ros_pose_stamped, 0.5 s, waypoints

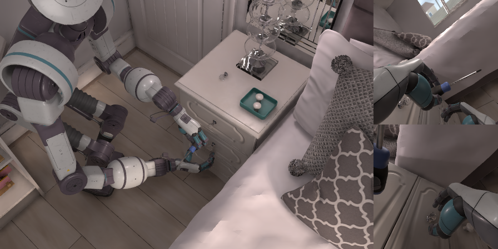R 612 72 359, 46 89 0, 86 -45 -23, 50, tips 21 22 152, 33 93 155, 9 92 154. L 583 7 530, 34 -9 -94, -84 42 -34, 25, tips 21 -33 153, 33 -77 154, 9 -80 154. Base. Camera 793 -895 2018, -15 55 -82, 97 23 -3
right_pose: {position: {x: 0.6119, y: 0.0722, z: 0.3594}, orientation: {x: -0.643, y: -0.293, z: -0.558, w: 0.436}}
right_gripper: {position: 0.0504}
right_thumb: {thumb_x: 0.0213, thumb_y: 0.0220, thumb_z: 0.1521}
right_index: {index_x: 0.0333, index_y: 0.0934, index_z: 0.1552}
right_middle: {middle_x: 0.0090, middle_y: 0.0923, middle_z: 0.1544}
left_pose: {position: {x: 0.5830, y: 0.0068, z: 0.5297}, orientation: {x: -0.524, y: 0.833, z: -0.130, w: 0.122}}
left_gripper: {position: 0.0247}
left_thumb: {thumb_x: 0.0208, thumb_y: -0.0335, thumb_z: 0.1530}
left_index: {index_x: 0.0329, index_y: -0.0773, index_z: 0.1542}
left_middle: {middle_x: 0.0090, middle_y: -0.0799, middle_z: 0.1539}
base: {forward: 0.0000, left: 0.0000, turn_left: 0.000}

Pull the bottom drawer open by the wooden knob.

right_pose: {position: {x: 0.5897, y: 0.0610, z: 0.3587}, orientation: {x: -0.627, y: -0.314, z: -0.573, w: 0.423}}
right_gripper: {position: 0.0483}
right_thumb: {thumb_x: 0.0213, thumb_y: 0.0228, thumb_z: 0.1531}
right_index: {index_x: 0.0334, index_y: 0.0926, index_z: 0.1545}
right_middle: {middle_x: 0.0088, middle_y: 0.0922, middle_z: 0.1542}
left_pose: {position: {x: 0.5828, y: 0.0067, z: 0.5302}, orientation: {x: -0.524, y: 0.833, z: -0.130, w: 0.122}}
left_gripper: {position: 0.0101}
left_thumb: {thumb_x: 0.0234, thumb_y: -0.0715, thumb_z: 0.1380}
left_index: {index_x: 0.0307, index_y: -0.0604, index_z: 0.1482}
left_middle: {middle_x: 0.0079, middle_y: -0.0622, middle_z: 0.1463}
base: {forward: -0.0001, left: 0.0001, turn_left: 0.001}
